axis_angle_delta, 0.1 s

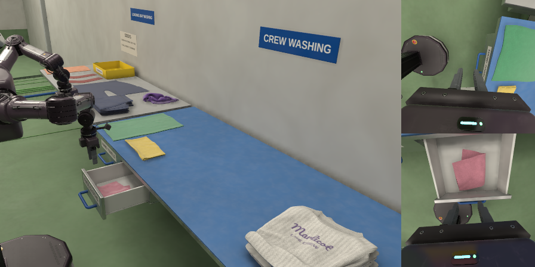R 381 -239 892, 4 0 -100, 0 -100 0, 45. L 418 192 991, 14 0 -99, 99 -2 14, 25. Base. Camera -20 -1670 1629, 53 75 -39, 82 -57 2

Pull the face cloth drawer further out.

right position: -0.2 -0.1 -0.3; rotation: 0.01 0.02 1.00 3.0
left position: -0.1 0.0 0.1; rotation: 0.05 -0.99 -0.11 0.1
base: 0.0 0.0 0.0
